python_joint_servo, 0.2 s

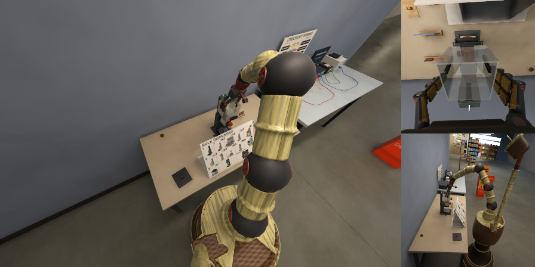R joints 23 25 6 95 13 42 -44, 662 -229 1064, 26 4 -96, -20 98 -1, 111. Torso joints 236. Base. Camera 48 168 1718, 55 -17 -82, -29 -96 0
arm.servo_j([0.410, 0.430, 0.107, 1.656, 0.221, 0.730, -0.759])
arm.gripper.move(0.111)
torso.move(0.236)
base.move(0.000, 0.000, 0.000)

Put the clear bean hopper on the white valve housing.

arm.servo_j([0.408, 0.430, 0.107, 1.655, 0.218, 0.730, -0.756])
arm.gripper.move(0.124)
